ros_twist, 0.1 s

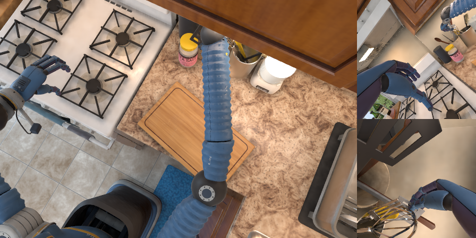R 1144 -164 255, 47 -56 -69, 85 50 17, 0, tips 14 34 144, 23 48 142, 6 49 142, -11 50 138. L 626 274 330, 41 0 -91, -91 0 -41, 70, tips 15 1 143, 23 -84 142, 6 -84 142, -10 -85 137. Camera 563 -197 1049, 17 10 -98, 46 -89 -1

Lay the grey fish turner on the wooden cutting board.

right_twist: {linear: {x: 0.000, y: 0.000, z: 0.000}, angular: {x: 0.00, y: 0.00, z: 0.00}}
right_gripper: {position: 0.000}
right_thumb: {thumb_x: 0.000, thumb_y: 0.000, thumb_z: 0.000}
right_index: {index_x: 0.000, index_y: 0.000, index_z: 0.000}
right_middle: {middle_x: 0.000, middle_y: 0.000, middle_z: 0.000}
right_ring: {ring_x: 0.000, ring_y: 0.000, ring_z: 0.000}
left_twist: {linear: {x: 0.000, y: 0.000, z: 0.000}, angular: {x: 0.00, y: 0.00, z: 0.00}}
left_gripper: {position: 0.070}
left_thumb: {thumb_x: 0.000, thumb_y: 0.000, thumb_z: 0.000}
left_index: {index_x: 0.000, index_y: 0.000, index_z: 0.000}
left_middle: {middle_x: 0.000, middle_y: 0.000, middle_z: 0.000}
left_ring: {ring_x: 0.000, ring_y: 0.000, ring_z: 0.000}
